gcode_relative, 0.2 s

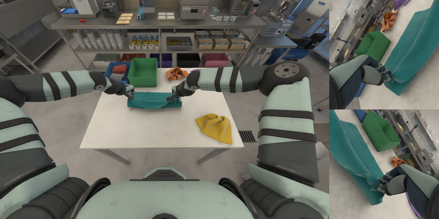R 560 -62 890, 1 0 -100, 97 25 1, 2, tips 11 28 105, 18 42 106, 4 43 105, -10 38 102. L 568 201 890, 0 0 -100, -96 28 0, 0, tips 12 -30 105, 18 -41 105, 3 -43 105, -10 -38 102. Base. Head 0 56. Camera 126 1 1410, 56 0 -83, 0 -100 0

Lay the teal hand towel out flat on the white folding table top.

T1 G91 G1 X15.2 Y-1.1 Z-3.4 A0.0 B0.1 C-3.2 S0.0
T2 G91 G1 X14.2 Y-1.2 Z-3.8 A-0.1 B0.0 C3.8 S0.0
